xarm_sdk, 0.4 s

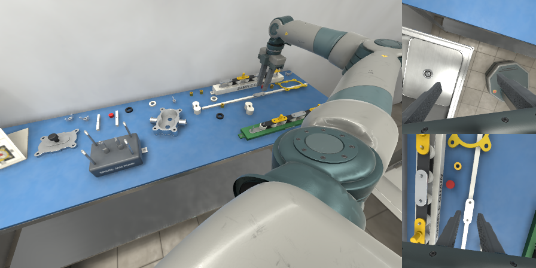R 408 -783 63, 0 0 -100, -91 42 0, 37. L 450 473 306, 0 0 -100, 0 -100 0, 128. Base. Head -44 49. Camera 108 -55 531, 46 -45 -76, -70 -72 0
right.set_servo_cartesian([407.6, -782.7, 62.5, 179.7, 0.1, -115.0])
right.set_gripper_position(248)
left.set_servo_cartesian([450.3, 473.3, 306.3, 180.0, 0.1, 0.1])
left.set_gripper_position(850)
base.move(0.0, 0.0, 0.0)
head.move(-44.3, 49.4)

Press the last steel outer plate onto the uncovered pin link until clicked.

right.set_servo_cartesian([408.4, -782.3, 38.7, 179.8, 0.0, -115.1])
left.set_servo_cartesian([450.4, 473.2, 306.3, 180.0, 0.1, 0.1])
base.move(0.3, 0.0, 0.0)
head.move(-44.1, 49.4)
